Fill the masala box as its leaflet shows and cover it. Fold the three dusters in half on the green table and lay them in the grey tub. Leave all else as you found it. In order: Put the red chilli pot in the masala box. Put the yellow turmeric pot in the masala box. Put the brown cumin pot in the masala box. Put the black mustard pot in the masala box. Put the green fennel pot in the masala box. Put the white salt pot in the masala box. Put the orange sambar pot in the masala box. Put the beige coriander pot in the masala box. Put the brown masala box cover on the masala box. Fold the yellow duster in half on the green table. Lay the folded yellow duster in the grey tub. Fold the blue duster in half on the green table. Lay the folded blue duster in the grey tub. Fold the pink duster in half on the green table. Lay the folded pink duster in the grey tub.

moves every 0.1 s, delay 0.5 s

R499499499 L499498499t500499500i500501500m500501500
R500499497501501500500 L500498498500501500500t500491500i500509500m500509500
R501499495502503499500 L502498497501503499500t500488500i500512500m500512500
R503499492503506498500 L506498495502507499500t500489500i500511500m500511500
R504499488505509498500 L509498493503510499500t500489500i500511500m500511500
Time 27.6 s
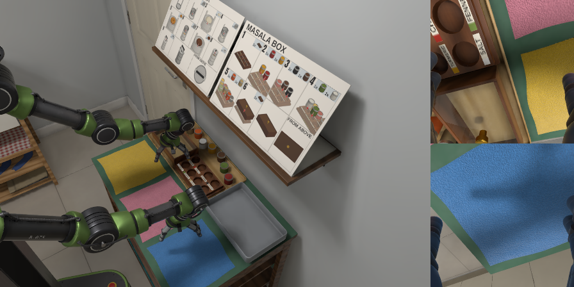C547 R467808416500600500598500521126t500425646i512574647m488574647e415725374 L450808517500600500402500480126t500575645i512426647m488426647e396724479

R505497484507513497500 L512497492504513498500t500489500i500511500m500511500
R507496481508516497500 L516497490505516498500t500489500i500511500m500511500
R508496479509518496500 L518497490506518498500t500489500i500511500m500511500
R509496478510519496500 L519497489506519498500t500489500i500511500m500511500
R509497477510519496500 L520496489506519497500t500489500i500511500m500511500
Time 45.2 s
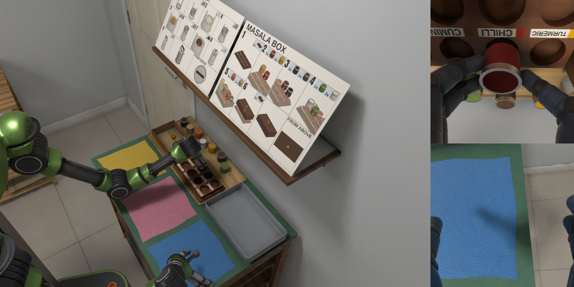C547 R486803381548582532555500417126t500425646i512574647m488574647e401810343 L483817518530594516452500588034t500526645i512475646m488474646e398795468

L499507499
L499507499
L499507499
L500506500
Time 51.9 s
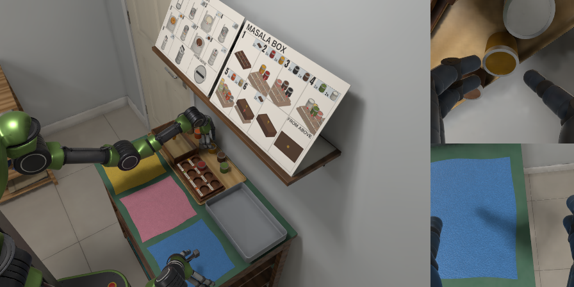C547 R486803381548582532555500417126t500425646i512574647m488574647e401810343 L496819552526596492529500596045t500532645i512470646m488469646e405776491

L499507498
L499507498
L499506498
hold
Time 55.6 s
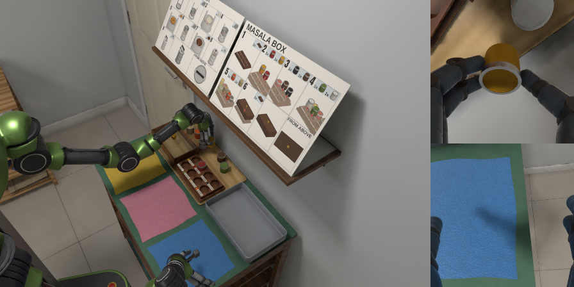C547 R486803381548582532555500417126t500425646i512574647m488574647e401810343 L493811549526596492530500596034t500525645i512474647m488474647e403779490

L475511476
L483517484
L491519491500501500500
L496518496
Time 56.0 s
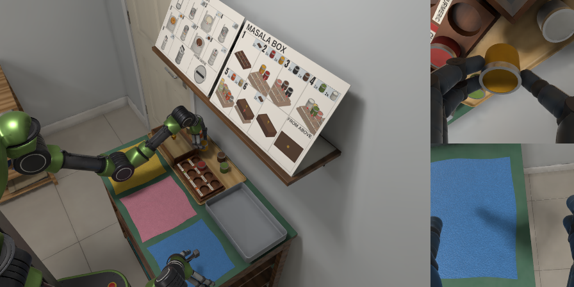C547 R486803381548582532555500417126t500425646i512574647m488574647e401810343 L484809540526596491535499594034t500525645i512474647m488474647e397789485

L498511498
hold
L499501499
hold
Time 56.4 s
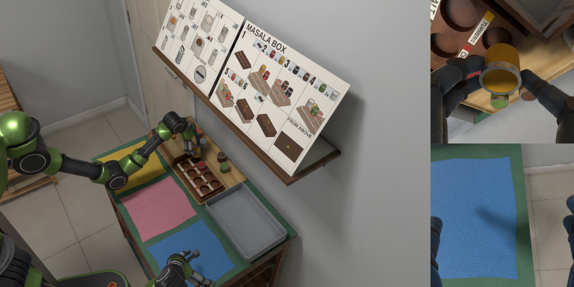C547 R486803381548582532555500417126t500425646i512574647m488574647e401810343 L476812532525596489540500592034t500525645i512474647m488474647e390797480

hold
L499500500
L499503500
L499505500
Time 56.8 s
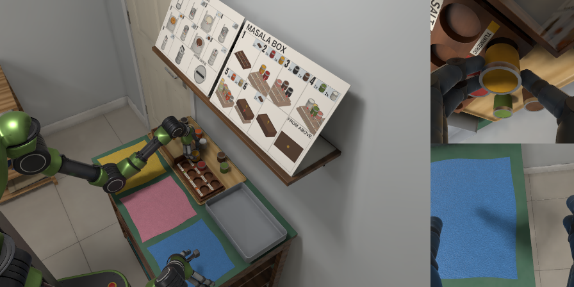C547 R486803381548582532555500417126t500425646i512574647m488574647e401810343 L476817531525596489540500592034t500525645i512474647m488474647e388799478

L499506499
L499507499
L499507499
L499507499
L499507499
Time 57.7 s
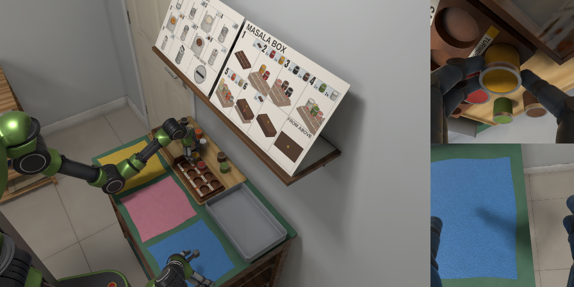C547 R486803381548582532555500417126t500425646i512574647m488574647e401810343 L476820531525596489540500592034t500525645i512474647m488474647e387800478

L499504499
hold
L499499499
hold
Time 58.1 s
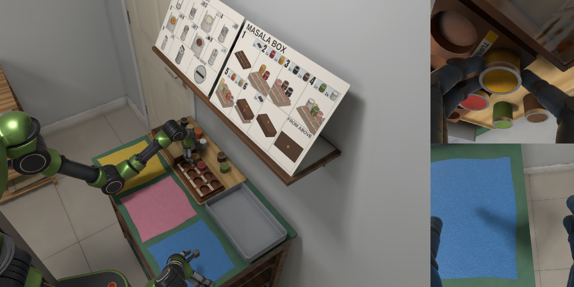C547 R486803381548582532555500417126t500425646i512574647m488574647e401810343 L476822531525596489540500592034t500525645i512474647m488474647e386800478

hold
hold
hold
hold
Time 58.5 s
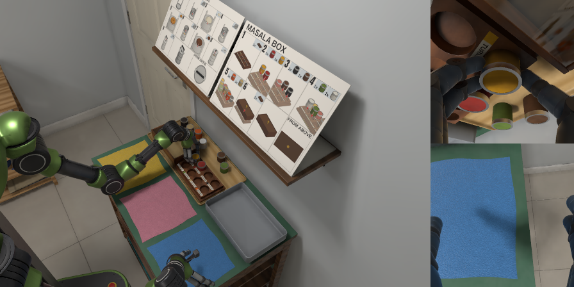C547 R486803381548582532555500417126t500425646i512574647m488574647e401810343 L476823531526596489540499592034t500526645i512474646m488474647e386800477

Lt500494499i500505499m500505499
Lt500501500i500501500m500501500
Lt500501500i500498500m500498500
Lt500502500i500497500m500497500
Lt500502500i500496500m500496500
hold
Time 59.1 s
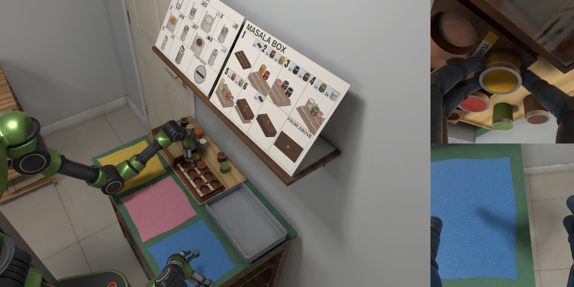C547 R486803381548582532555500417126t500425646i512574647m488574647e401810343 L476823531525596489540500592034t500526645i512474646m488474647e386800477

hold
Lt500502500
hold
hold
L499497500
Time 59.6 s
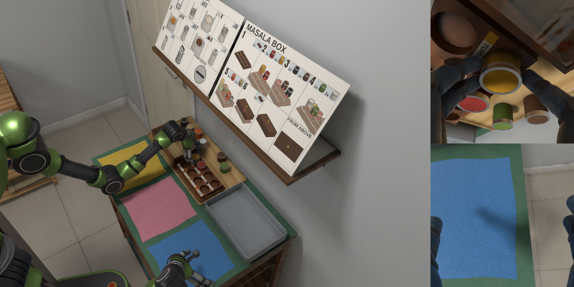C547 R486803381548582532555500417126t500425646i512574647m488574647e401810343 L476823531525596489540500592041t500529645i512471647m488471647e386800477

L499495500
L499491500
L499487499
L499483499
L499479499
L499480499
hold
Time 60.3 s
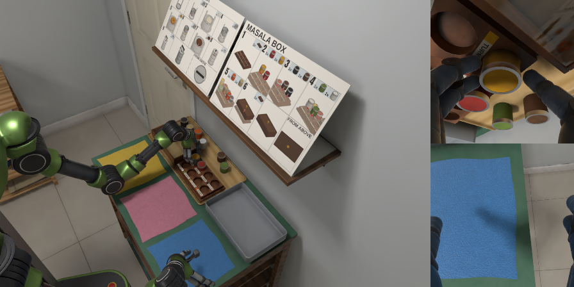C547 R486803381548582532555500417126t500425646i512574647m488574647e401810343 L476823531525596489540500592044t500531645i512470647m488470647e386800478

L500492500
hold
hold
L499499499
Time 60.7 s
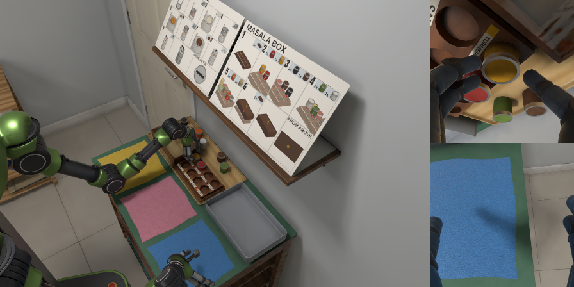C547 R486803381548582532555500417126t500425646i512574647m488574647e401810343 L476818531526596489540500592044t500531645i512470647m488470647e387799478

hold
L503499500
L510498501500499500500
L521498503500498500500
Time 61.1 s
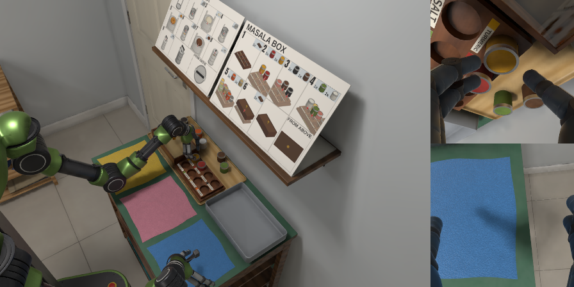C547 R486803381548582532555500417126t500425646i512574647m488574647e401810343 L476815531525596489540500592044t500531645i512470647m488470647e388798479

L533497505500497500500
L541496506500497500500
L546496507500496500500
L547496507500496500500
L548497507500495500500
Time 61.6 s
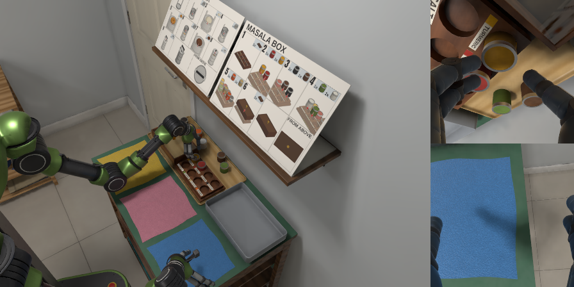C547 R486803381548582532555500417126t500425646i512574647m488574647e401810343 L477815531525596489540500592044t500531645i512470647m488470647e389798479

L544501506
L536507505501497499500
L527512503501498499500
L517514502
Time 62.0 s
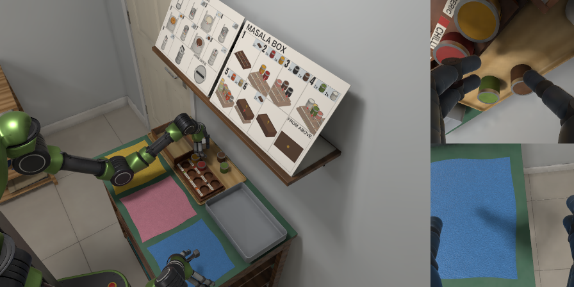C547 R486803381548582532555500417126t500425646i512574647m488574647e401810343 L490814534525596490536501593044t500531645i512470647m488470647e397790482

L510512501
hold
hold
hold
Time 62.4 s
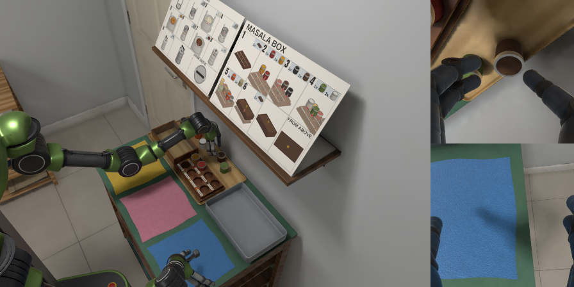C547 R486803381548582532555500417126t500425646i512574647m488574647e401810343 L504815536525596490533501595044t500531645i512470647m488470647e408778484

hold
hold
L499501500
L499504500
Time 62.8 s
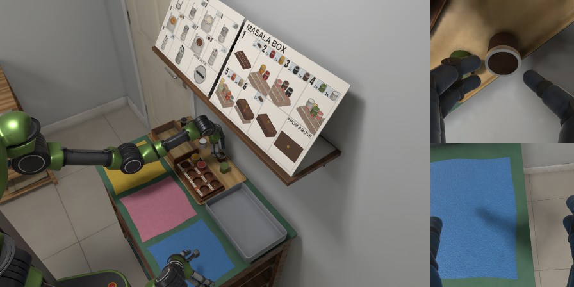C547 R486803381548582532555500417126t500425646i512574647m488574647e401810343 L507819537526596491532500595044t500531645i512470647m488470647e411774485

L499506500
L499506500
L499506500
L499507500
L499507500
L499507500
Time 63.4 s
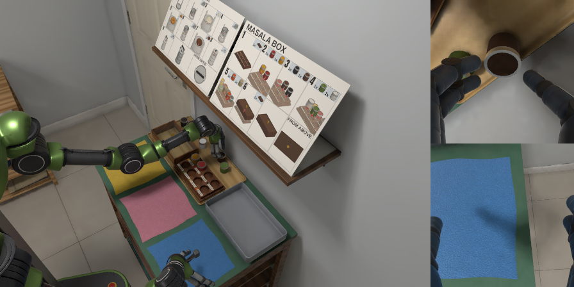C547 R486803381548582532555500417126t500425646i512574647m488574647e401810343 L508820537526596491532500595044t500531645i512470647m488470647e411774485

L499506500
L499506500
L498505499
hold
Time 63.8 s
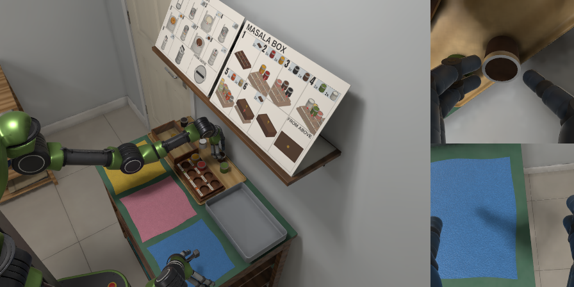C547 R486803381548582532555500417126t500425646i512574647m488574647e401810343 L508822537526596491532500595044t500531645i512470647m488470647e411774485

hold
L499499499
hold
hold
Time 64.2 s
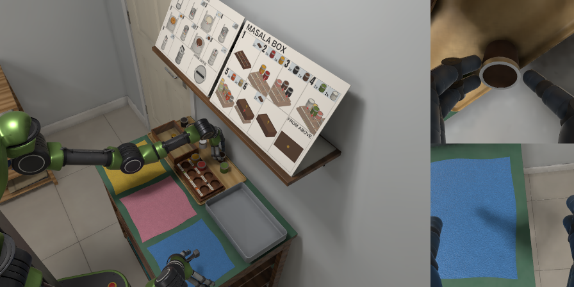C547 R486803381548582532555500417126t500425646i512574647m488574647e401810343 L508825537526596491532500595044t500531645i512470647m488470647e411774485

Lt500495500i500505500m500505500
Lt500491500
Lt500496500i500505500m500505500
Lt500501500i500501500m500502500
Lt500497499i500504499m500504499
Lt500491497i500507498m500507498
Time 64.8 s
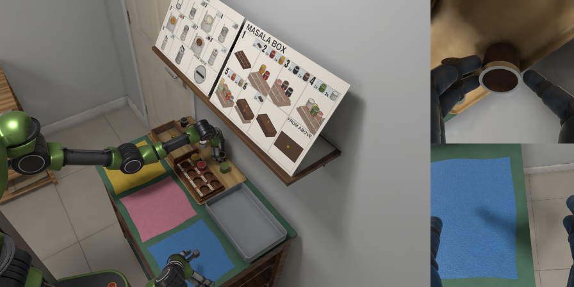C547 R486803381548582532555500417126t500425646i512574647m488574647e401810343 L508826537526596491532500595044t500531645i512470647m488470647e410774485

Lt500486496i500510497m500510497
hold
Li500510498
Lm500510498
hold
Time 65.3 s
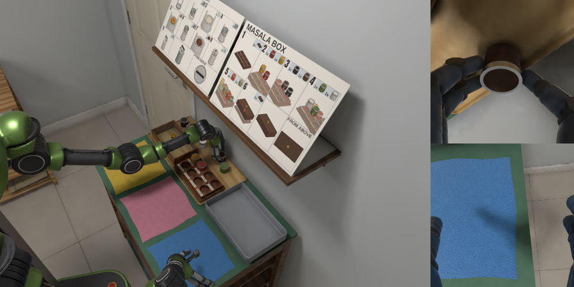C547 R486803381548582532555500417126t500425646i512574647m488574647e401810343 L508826537526596491532500595037t500527645i512474647m488474647e410774485

hold
hold
hold
L499494499
L499489499
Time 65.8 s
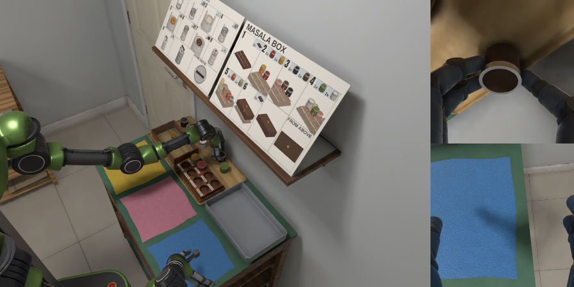C547 R486803381548582532555500417126t500425646i512574647m488574647e401810343 L508826537526596491532500595034t500526645i512474646m488474647e410774485

L499482499
L498476499
L498468499
L497463496
L493465489
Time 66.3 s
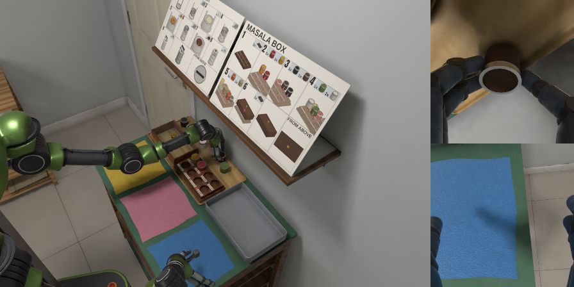C547 R486803381548582532555500417126t500425646i512574647m488574647e401810343 L508825537526596491532500595034t500526645i512474647m488474647e410774485

L488471479
L483482470
L480490465
L479496462
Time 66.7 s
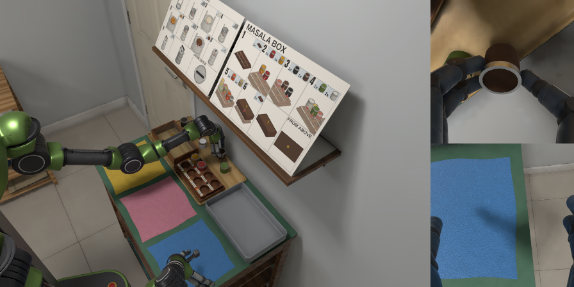C547 R486803381548582532555500417126t500425646i512574647m488574647e401810343 L508818537526596491532500595034t500526645i512474647m488474647e411774485

L478498461
L478499461
L478499461
L479501462
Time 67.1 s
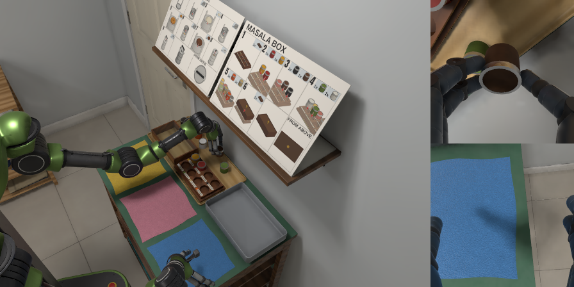C547 R486803381548582532555500417126t500425646i512574647m488574647e401810343 L504810531526596492532500595034t500526645i512474647m488474647e409777483

L480505464
L484512472
L489517481
L494519490
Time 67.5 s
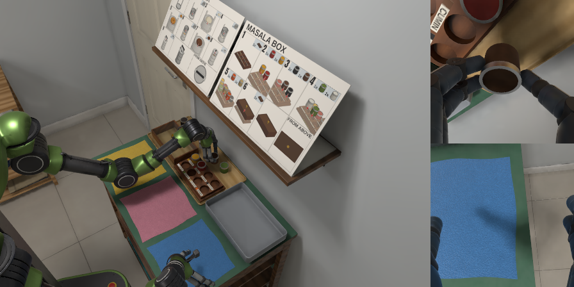C547 R486803381548582532555500417126t500425646i512574647m488574647e401810343 L498809519526596492532500595034t500526645i512474647m488474647e404787476

L497517496
L498511498
hold
hold
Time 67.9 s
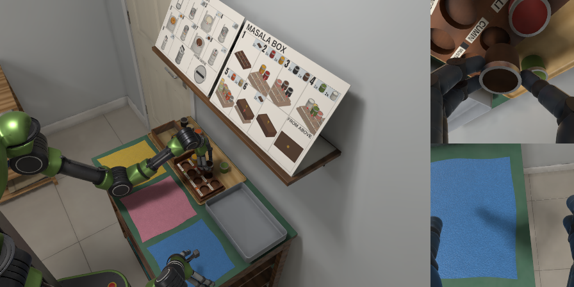C547 R486803381548582532555500417126t500425646i512574647m488574647e401810343 L492811508526596492532500595034t500526645i512474647m488474647e399794470

hold
hold
L500500500
L500503500
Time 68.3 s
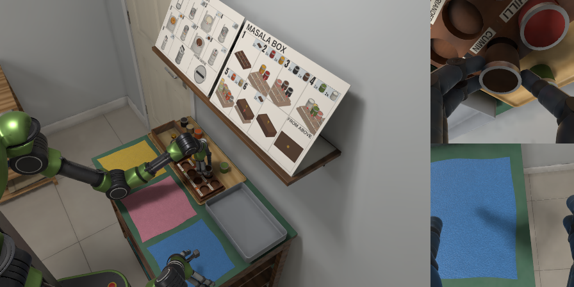C547 R486803381548582532555500417126t500425646i512574647m488574647e401810343 L491816507526596491532500595034t500526645i512474647m488474647e396796468

L500505500
L499506500
L499507500
L499507500
L499507499
L499507499
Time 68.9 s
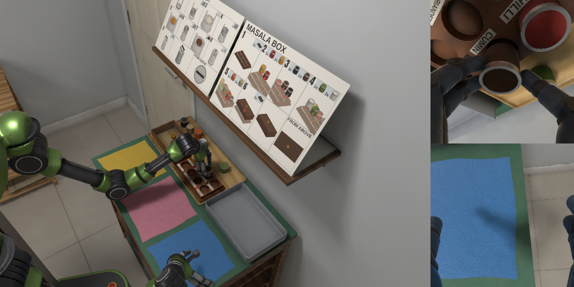C547 R486803381548582532555500417126t500425646i512574647m488574647e401810343 L492817507526596491532500595034t500526645i512474647m488474647e396797468

L499507499
L500507500
L500506500500501500500
L499506500
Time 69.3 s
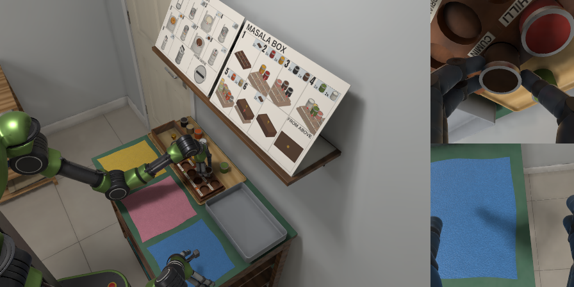C547 R486803381548582532555500417126t500425646i512574647m488574647e401810343 L492819507526596491532500595034t500526645i512474647m488474647e396797468

L499504500
hold
L499499500
hold
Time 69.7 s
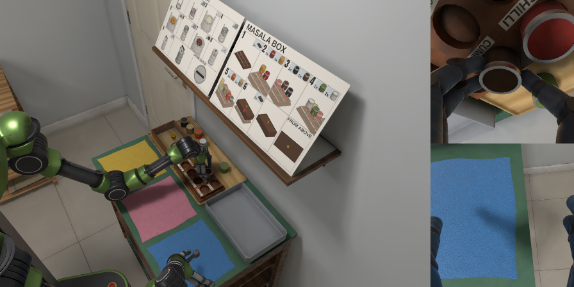C547 R486803381548582532555500417126t500425646i512574647m488574647e401810343 L492822507526596491532500595034t500526645i512474647m488474647e395798468

hold
hold
hold
hold
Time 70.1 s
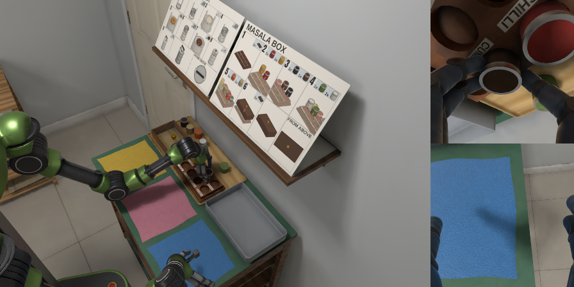C547 R486803381548582532555500417126t500425646i512574647m488574647e401810343 L492823507526596491533500595034t500526645i512474646m488474647e395798468

Lt500491498i500508498m500508498
Lt500497499i500503499m500503499
Lt500501500i500499500m500499500
Lt500502500i500498500m500498500
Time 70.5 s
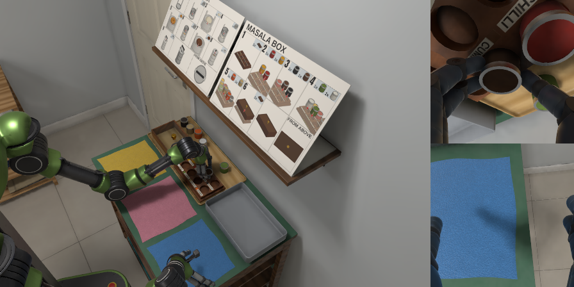C547 R486803381548582532555500417126t500425646i512574647m488574647e401810343 L492823507526596491533500595034t500526645i512474647m488474647e395798468

Lt500503500i500497500m500497500
L499499499
hold
L499499499i500499500m500498500
Li500499500m500499500
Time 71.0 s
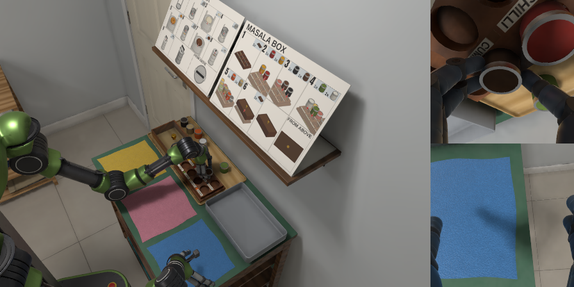C547 R486803381548582532555500417126t500425646i512574647m488574647e401810343 L492823507526596491533500595037t500527645i512473647m488473647e395798468

Lt500501501
hold
L499496500
L499493500
L499488500
L499485500
L499480499
L499477499
L499481499
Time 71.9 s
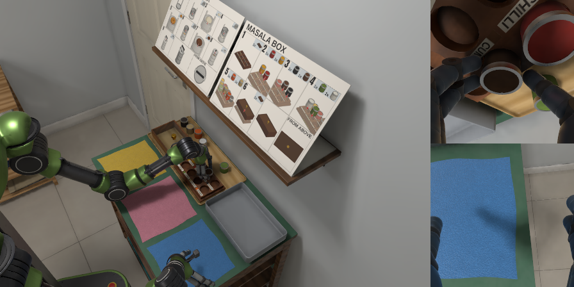C547 R486803381548582532555500417126t500425646i512574647m488574647e401810343 L492823507526596491533500595044t500531646i512470647m488470647e395798468

hold
hold
L499498500
hold
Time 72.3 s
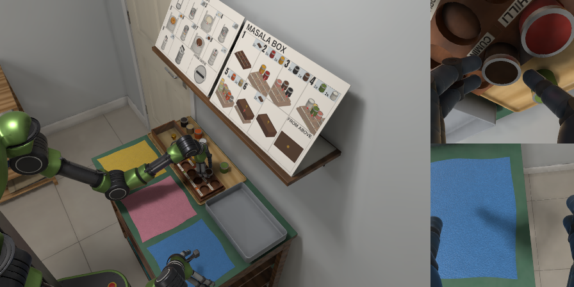C547 R486803381548582532555500417126t500425646i512574647m488574647e401810343 L492819507526596491533500595044t500531646i512470647m488470647e396797468

hold
L496499508500499500500
L493499517500497500500
L488498530500496500500
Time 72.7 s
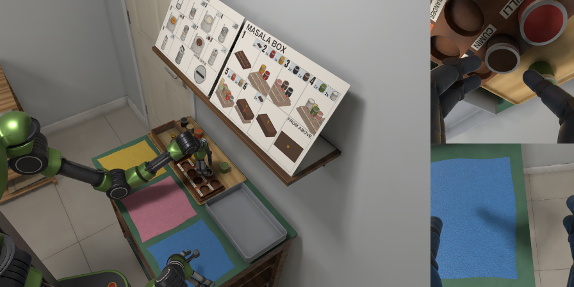C547 R486803381548582532555500417126t500425646i512574647m488574647e401810343 L492815507526596491533500595044t500531646i512470647m488470647e397796468

L484498539500495500500
L482498545500494500500
L481498548500494501500
L481497549500494501500
L481497550500494501500
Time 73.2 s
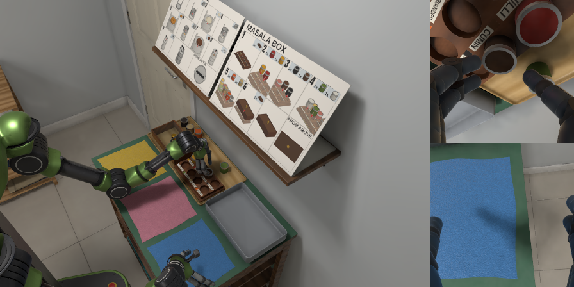C547 R486803381548582532555500417126t500425646i512574647m488574647e401810343 L491814509526596491532500595044t500531646i512470647m488470647e397796469

L481497550501494500500
L480498549501494500500
L480497550501494500500
L480497550500493500500
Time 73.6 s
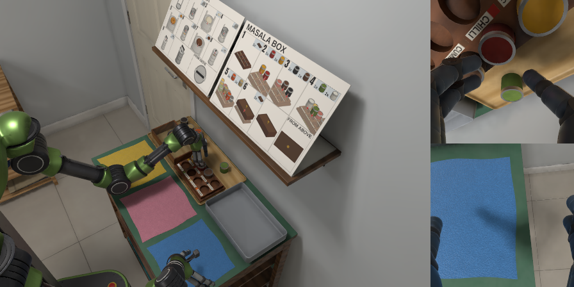C547 R486803381548582532555500417126t500425646i512574647m488574647e401810343 L486814521526596492526500597044t500531646i512470647m488470647e395795474

L480497550500493501500
L480498549500493501500
L480497549501494501500
L480497549501494500500
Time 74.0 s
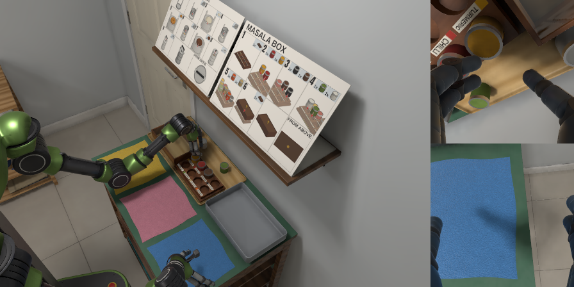C547 R486803381548582532555500417126t500425646i512574647m488574647e401810343 L480814537526596494520500598044t500531646i512470647m488470647e394793481

L481497549501494500500
L481497549500494500500
L481497549500494500500
L480497549500494501500
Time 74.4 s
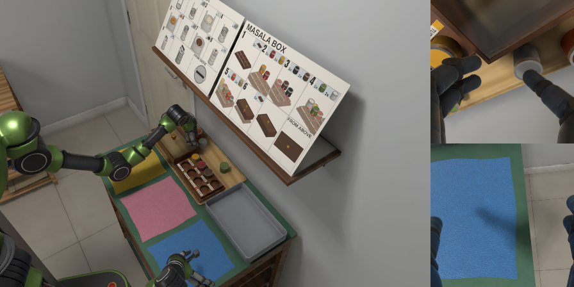C547 R486803381548582532555500417126t500425646i512574647m488574647e401810343 L474813553525597496513501599044t500531646i512470647m488470647e393790489

L480497549501494501500
L481497548501493501500
L480498548501493500500
L481501547501493500500
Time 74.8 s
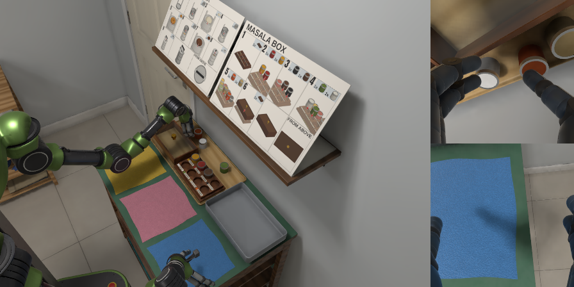C547 R486803381548582532555500417126t500425646i512574647m488574647e401810343 L469813569525597498507501600044t500531646i512470647m488470647e393785496

L483507540
L487514531
L491517520
L494516512
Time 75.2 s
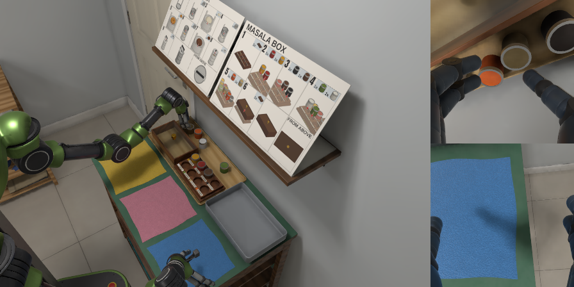C547 R486803381548582532555500417126t500425646i512574647m488574647e401810343 L463812584524597499500501600044t500531646i512470647m488470647e392778505

L496511505
hold
hold
L499499499
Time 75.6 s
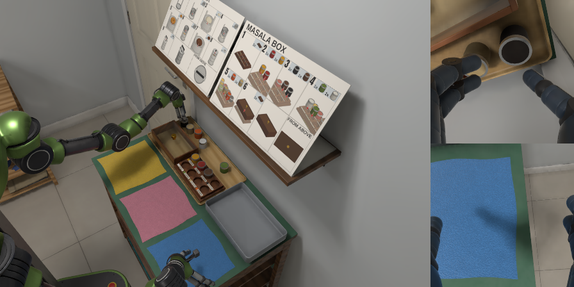C547 R486803381548582532555500417126t500425646i512574647m488574647e401810343 L457814598524597501494501600044t500531646i512470647m488470647e391769512

hold
hold
hold
L499500498
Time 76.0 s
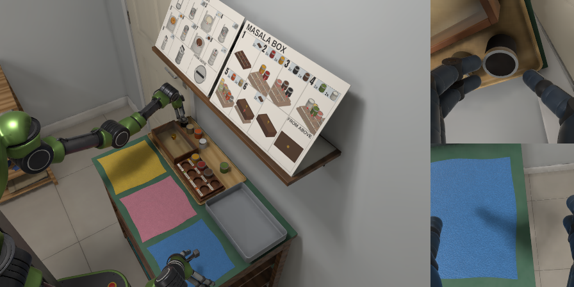C547 R486803381548582532555500417126t500425646i512574647m488574647e401810343 L456819601524597501494500600044t500531646i512470647m488470647e391767514

L499503498
L500505498
L500506498
L500506498
L500506498
L500507498
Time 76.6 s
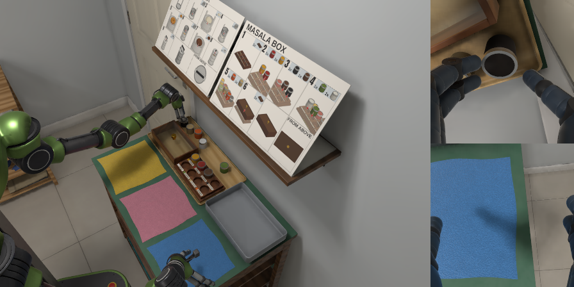C547 R486803381548582532555500417126t500425646i512574647m488574647e401810343 L456819601524597501494500600044t500531646i512470647m488470647e391767514

L500507498
L500507498
L500505498
L499503499
